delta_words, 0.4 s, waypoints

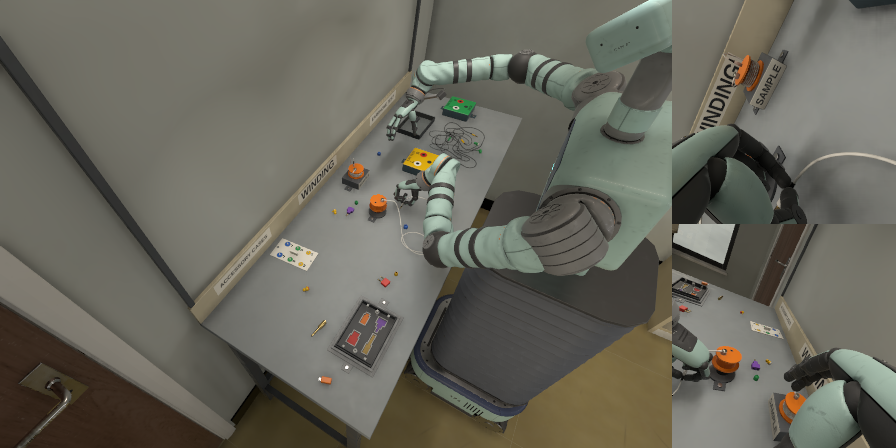R 203 740 994, 3 93 -38, -87 -17 -46, 81, tips 13 -9 103, 18 89 104, 4 89 105. L 195 884 810, -14 97 -22, 85 0 -52, 0, tips 15 -31 90, 16 -45 91, 5 -37 56. Base. Camera 906, -3 77 64, 100 3 0

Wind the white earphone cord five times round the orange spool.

R right 0 close 11t500509501i500490501m500494500 L right 8 up 13 tipaway 1 ccw 1 open 1t500498499i500502499m500500500 B500500500
